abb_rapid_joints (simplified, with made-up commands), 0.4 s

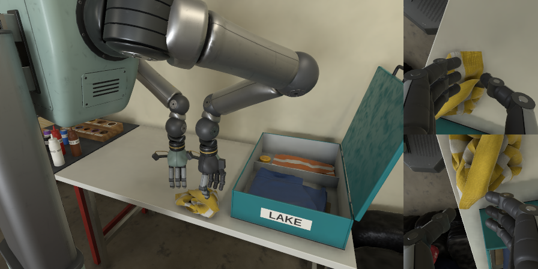R joints 71 32 -113 110 -67 -28 158, 375 -158 113, 2 -6 -100, 99 14 1, 44, tips 0 -32 145, 23 30 147, 0 30 147, -23 30 146. L joints 72 7 -118 92 -59 -19 32, 379 2 80, -1 -1 -100, 78 62 -2, 27, tips 0 23 145, 23 -23 146, 0 -22 147, -23 -22 146. Torso joints 918. Base. Camera -212 -578 648, 72 56 -41, 61 -79 -1
T_ROB_R: MoveAbsJ [71.5,32.4,-113.0,109.9,-66.6,-27.7,158.1], v10, fine, tool0;
T_ROB_R: g_MoveTo 43.5;
T_ROB_R: Set_thumb [0.0,-31.5,144.7];
T_ROB_R: Set_index [23.0,29.7,146.8];
T_ROB_R: Set_middle [0.0,29.7,146.8];
T_ROB_R: Set_ring [-23.0,29.6,146.4];
T_ROB_L: MoveAbsJ [71.5,7.4,-117.9,92.1,-59.5,-18.7,32.2], v10, fine, tool0;
T_ROB_L: g_MoveTo 27.5;
T_ROB_L: Set_thumb [0.0,23.3,144.6];
T_ROB_L: Set_index [23.0,-22.5,146.3];
T_ROB_L: Set_middle [0.0,-21.8,146.6];
T_ROB_L: Set_ring [-23.0,-22.5,146.5];
Set_torso [918.4];
Set_base [0.0,0.0,0.0];

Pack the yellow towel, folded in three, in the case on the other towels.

T_ROB_R: MoveAbsJ [68.0,30.4,-115.8,103.9,-61.0,-29.4,151.7], v150, fine, tool0;
T_ROB_R: g_MoveTo 43.9;
T_ROB_R: Set_thumb [0.0,-31.8,144.7];
T_ROB_R: Set_index [23.0,29.6,146.7];
T_ROB_R: Set_middle [0.0,29.9,146.7];
T_ROB_R: Set_ring [-23.0,29.8,146.4];
T_ROB_L: MoveAbsJ [66.8,5.7,-120.1,84.4,-54.4,-19.0,26.7], v150, fine, tool0;
T_ROB_L: g_MoveTo 27.7;
T_ROB_L: Set_thumb [0.0,23.7,145.1];
T_ROB_L: Set_index [23.0,-22.0,146.5];
T_ROB_L: Set_middle [0.0,-21.8,146.9];
T_ROB_L: Set_ring [-23.0,-22.5,146.7];
